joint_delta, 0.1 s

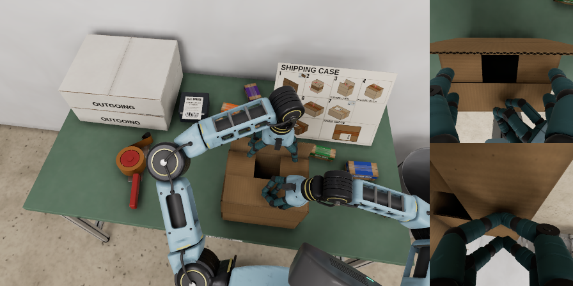R joints 83 26 -67 121 -93 70 85, 344 99 218, 6 65 -76, -98 -11 -17, 0, tips 18 -5 128, 19 4 128, -19 7 130, -19 -3 129. L joints 123 33 -95 91 -62 103 -23, 447 117 291, 0 0 -100, 12 -99 0, 112, tips 19 66 131, 19 -66 131, -19 -67 131, -19 66 131. Torso joints 572. Base. Camera 0 157 1062, 48 15 -86, 25 -97 -2

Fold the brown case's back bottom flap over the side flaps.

R495502496502496497498503t500495503i500506504m500498501r500498502 L497416486295478545381500t500500500i500500500r500500499 B500500500
